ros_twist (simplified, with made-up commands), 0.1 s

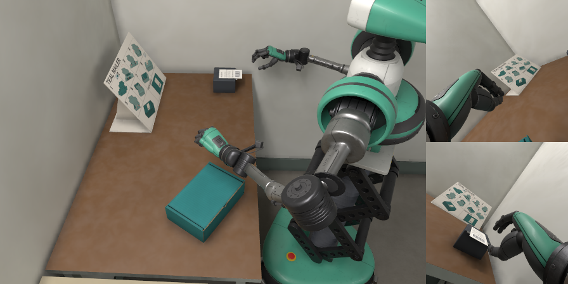R 534 -370 129, 72 34 -61, 56 25 79, 39, tips 15 20 124, 23 74 125, 6 74 126, -10 40 66, -21 39 60. L 472 257 183, 69 -24 -68, -65 22 -73, 0, tips 15 -39 124, 24 -50 126, 6 -51 125, -10 -40 66, -21 -40 60. Base. Camera 15 982 1028, 35 -61 -71, -87 -48 -2

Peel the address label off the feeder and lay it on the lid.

right_twist: {linear: {x: 0.047, y: 0.058, z: -0.097}, angular: {x: 0.27, y: -0.63, z: 0.05}}
right_gripper: {position: 0.039}
right_thumb: {thumb_x: 0.000, thumb_y: 0.000, thumb_z: 0.000}
right_index: {index_x: 0.000, index_y: 0.000, index_z: 0.000}
right_middle: {middle_x: 0.000, middle_y: 0.000, middle_z: 0.000}
right_ring: {ring_x: 0.000, ring_y: 0.000, ring_z: 0.000}
right_little: {little_x: 0.000, little_y: 0.000, little_z: 0.000}
left_twist: {linear: {x: 0.000, y: 0.000, z: 0.000}, angular: {x: 0.00, y: 0.00, z: 0.00}}
left_gripper: {position: 0.000}
left_thumb: {thumb_x: -0.006, thumb_y: 0.013, thumb_z: 0.001}
left_index: {index_x: 0.000, index_y: 0.000, index_z: 0.000}
left_middle: {middle_x: 0.000, middle_y: 0.000, middle_z: 0.000}
left_ring: {ring_x: 0.000, ring_y: 0.000, ring_z: 0.000}
left_little: {little_x: 0.000, little_y: 0.000, little_z: 0.000}
cmd_vel: {linear: {x: 0.000, y: 0.000}, angular: {z: 0.00}}
